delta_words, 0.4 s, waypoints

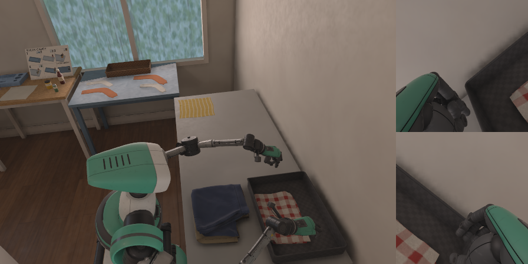R 402 1071 627, 36 93 9, 91 -37 19, 28, tips 15 25 125, 21 68 126, 4 68 125, -13 68 121, -28 68 109. L 342 1024 976, 23 97 2, -97 23 -3, 0, tips 21 -44 80, 18 -47 124, 6 -44 74, -10 -40 66, -22 -39 60. Base. Camera 1173, -4 62 78, 100 6 0

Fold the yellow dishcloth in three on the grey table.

R left 12 up 21 near 16 tipnear 1 tipleft 2 open 2t500499500i500501500m500501500r500501500l500504500 L left 11 up 6 tipleft 1t500500500i500500500m500500500r500500500l500500500 B500500500
